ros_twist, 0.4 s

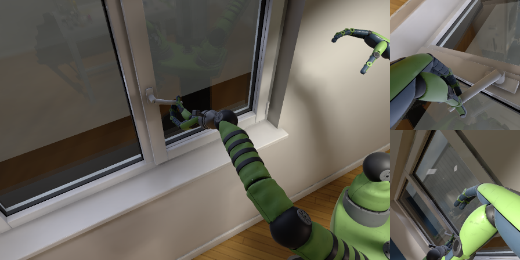R 287 -307 1582, 74 66 -14, 65 -65 38, 118, tips 15 -28 141, 23 110 144, 6 110 144. L 844 -176 1370, 71 -70 9, -46 -36 81, 18, tips 15 -19 147, 22 -51 141, 6 -53 141. Camera 495 628 2095, 23 -67 -71, -96 -29 -4

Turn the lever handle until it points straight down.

right_twist: {linear: {x: 0.001, y: -0.001, z: 0.000}, angular: {x: 0.00, y: 0.00, z: 0.00}}
right_gripper: {position: 0.118}
right_thumb: {thumb_x: 0.000, thumb_y: 0.000, thumb_z: 0.000}
right_index: {index_x: 0.000, index_y: 0.000, index_z: 0.000}
right_middle: {middle_x: 0.000, middle_y: 0.000, middle_z: 0.000}
left_twist: {linear: {x: 0.039, y: 0.038, z: -0.042}, angular: {x: 0.57, y: -0.45, z: -0.05}}
left_gripper: {position: 0.003}
left_thumb: {thumb_x: 0.000, thumb_y: 0.000, thumb_z: 0.000}
left_index: {index_x: 0.000, index_y: 0.000, index_z: 0.000}
left_middle: {middle_x: 0.000, middle_y: 0.000, middle_z: 0.000}
